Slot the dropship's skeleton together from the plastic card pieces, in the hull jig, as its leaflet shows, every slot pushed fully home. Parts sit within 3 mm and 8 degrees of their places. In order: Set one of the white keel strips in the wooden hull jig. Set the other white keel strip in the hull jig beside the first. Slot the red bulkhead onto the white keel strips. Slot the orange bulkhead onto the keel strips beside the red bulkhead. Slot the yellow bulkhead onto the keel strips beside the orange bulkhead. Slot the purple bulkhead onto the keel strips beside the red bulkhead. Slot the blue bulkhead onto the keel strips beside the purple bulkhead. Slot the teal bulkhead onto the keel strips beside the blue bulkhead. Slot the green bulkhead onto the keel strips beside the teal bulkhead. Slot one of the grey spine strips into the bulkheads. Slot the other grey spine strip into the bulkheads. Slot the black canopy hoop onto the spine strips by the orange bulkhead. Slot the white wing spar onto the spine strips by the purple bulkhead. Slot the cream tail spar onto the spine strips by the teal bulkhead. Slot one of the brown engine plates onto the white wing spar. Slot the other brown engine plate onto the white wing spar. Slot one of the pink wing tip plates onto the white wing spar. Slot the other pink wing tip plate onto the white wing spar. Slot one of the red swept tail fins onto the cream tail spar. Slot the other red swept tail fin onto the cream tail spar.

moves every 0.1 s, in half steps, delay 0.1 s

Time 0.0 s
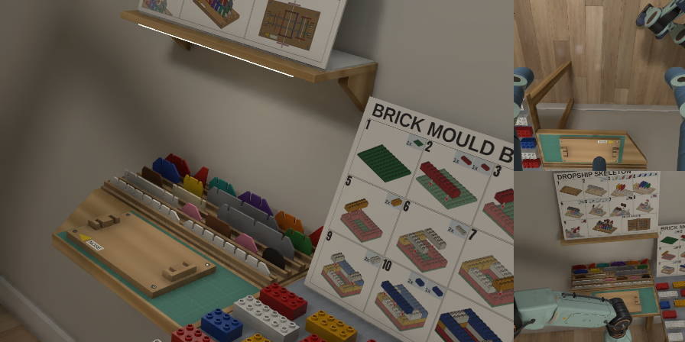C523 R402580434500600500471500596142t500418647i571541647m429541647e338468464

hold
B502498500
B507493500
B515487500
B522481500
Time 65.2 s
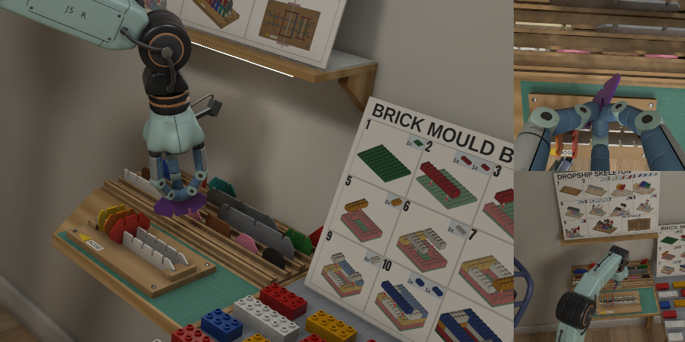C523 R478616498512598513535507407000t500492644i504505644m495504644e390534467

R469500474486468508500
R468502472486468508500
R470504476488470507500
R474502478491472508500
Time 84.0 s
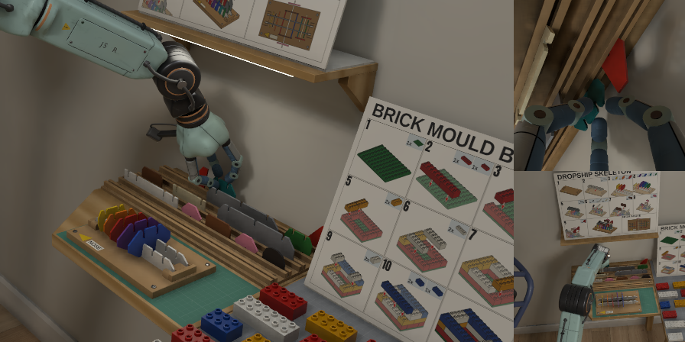C523 R495626542535587536561450562016t500484647i514508647m486508646e401544480

R500502500
hold
Rt500506500i495497500m504498500
hold
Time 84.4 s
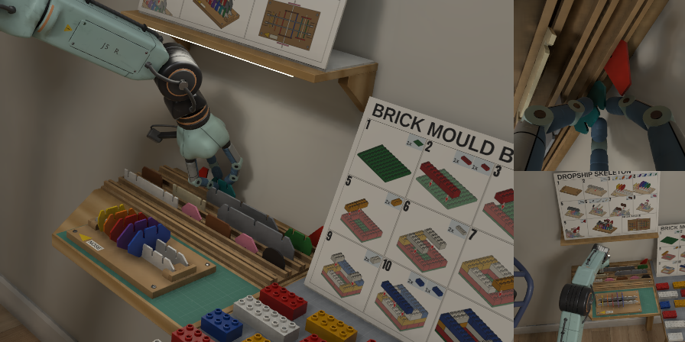C523 R495627542534587535561451562016t500484647i514508647m486508646e402545481

Rt500506500i495497500m504498500
Rt500500499i494497499m504497500
Ri494496499m505497500
Rt500500499i494496499m505497499
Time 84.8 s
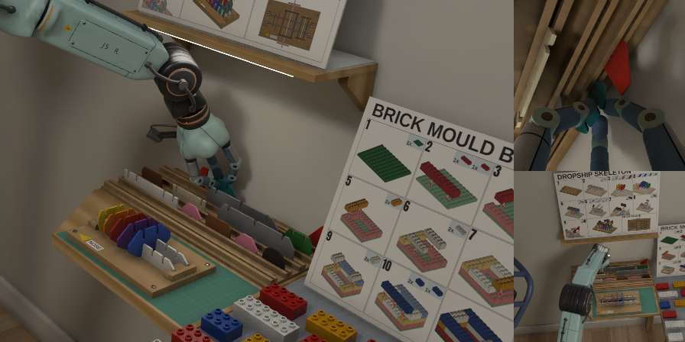C523 R495627542534587535561451562008t500488648i510506648m490507647e402545481

Rm505497499
Rt500513493i485491489m515491489
Rt500525485i471483474m529483475
Rt500533476i463479459m536479460
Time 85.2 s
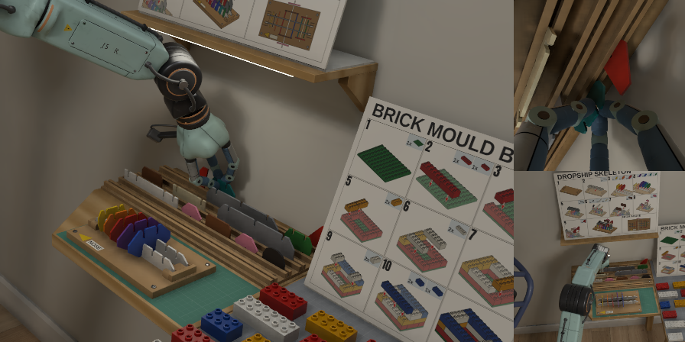C523 R495627542534587535561451562002t500487647i506503647m494504647e402545481

Ri464480461m535480462
R500496500503500498500
R500490500506500494500t500530479
R500484500508500491500
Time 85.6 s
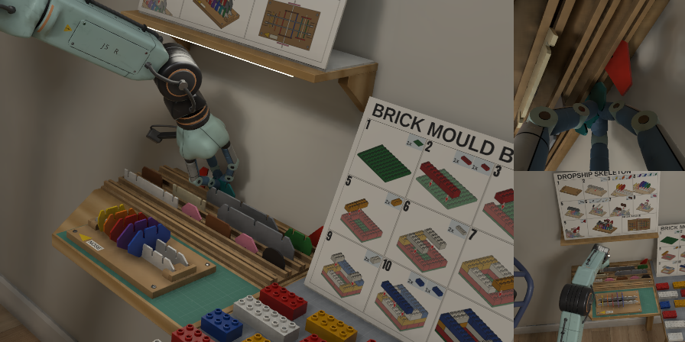C523 R494627542534587535561451562000t500490645i504503646m495503645e401545480

R500480496508498491500
R494472482503490489500
R490468467496480489500t500530478i465480462
R485460458488474491500
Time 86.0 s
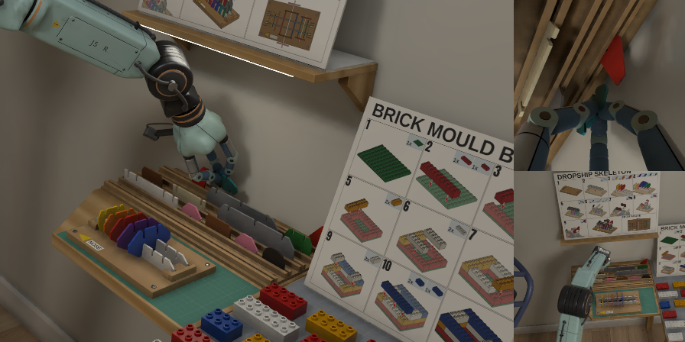C523 R494623540539583540555444562000t500490645i504502645m495502645e398541477

R485460453484472496500
R485470453480470498500
R486486452478470499500
R486494452479468500500
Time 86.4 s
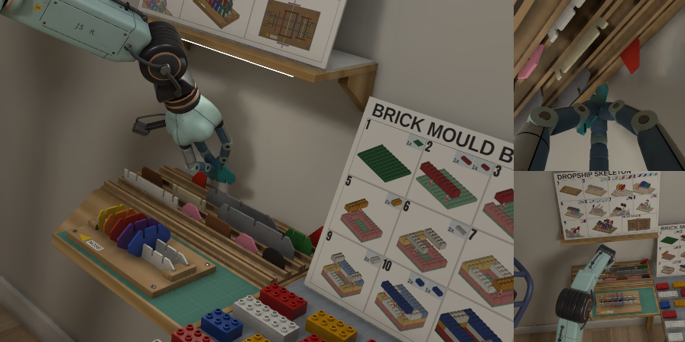C523 R490615529534586538536451579000t500490645i504502645m495502645e393536472

R484496452479468500500
R484496452482468501500
R485496453482468501500
R486494452482468501500
